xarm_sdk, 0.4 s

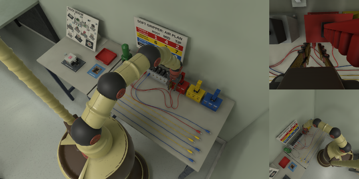R 698 146 900, 0 0 -100, 33 -94 0, 27. Base. Camera 109 -364 2135, 24 47 -85, 81 -57 -9
arm.set_servo_cartesian([698.2, 145.6, 900.1, -179.9, -0.2, 19.2])
arm.set_gripper_position(176)
base.move(0.0, 0.0, 0.0)

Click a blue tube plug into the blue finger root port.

arm.set_servo_cartesian([699.1, 145.7, 909.7, -179.9, -0.2, 19.2])
arm.set_gripper_position(175)
